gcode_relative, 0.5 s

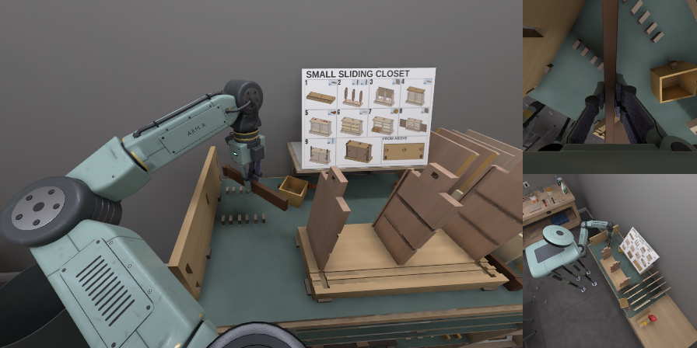R 644 3 167, -6 -4 -100, 68 -74 -1, 13. Base. Camera 242 -5 509, 80 -4 -60, -6 -100 0

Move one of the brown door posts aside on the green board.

G91 G1 X-20.6 Y0.0 Z-17.0 A-2.2 B8.8 C-13.4 S0.0
